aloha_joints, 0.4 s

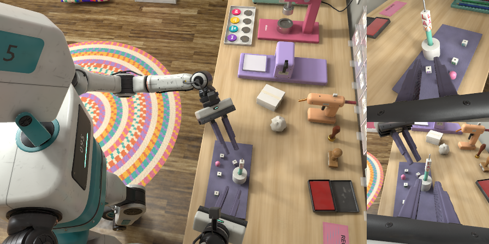R joints 28 36 -22 110 -103 66 -30, 516 -81 171, 37 77 -52, 90 -43 0, 25. L joints 27 29 -19 89 -100 71 -55, 548 113 77, 28 -77 -57, -94 -34 0, 25. Torso joints 332. Base. Camera 426 -428 1111, -3 55 -84, 99 -9 -9
[0.470, 0.507, -0.337, 1.545, -1.751, 1.243, -0.955, 0.20, 0.485, 0.627, -0.389, 1.912, -1.801, 1.151, -0.527, 0.20, 0.332, 0.000, 0.000, 0.000]

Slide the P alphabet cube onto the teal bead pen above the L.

[0.498, 0.480, -0.371, 1.477, -1.765, 1.237, -0.997, 0.20, 0.415, 0.679, -0.330, 1.973, -1.781, 1.118, -0.508, 0.20, 0.332, 0.000, 0.000, 0.000]
